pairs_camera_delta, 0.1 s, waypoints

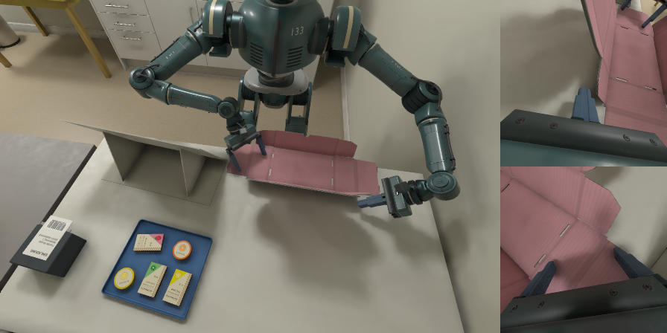R 4 -24 878, 37 83 42, -79 51 -33, 108. L 356 118 749, -71 32 62, 11 -83 55, 0. Base. Camera 738, -1 -55 -83

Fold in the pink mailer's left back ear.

R: position x=-1 y=+10 z=+15 rotation rx=+2.0 ry=-0.3 rz=+0.6 grip=+1 | L: position x=-11 y=-8 z=+34 rotation rx=+0.2 ry=+0.0 rz=+0.0 grip=+1 | base forward=+0 left=+0 turn_left=+0.0
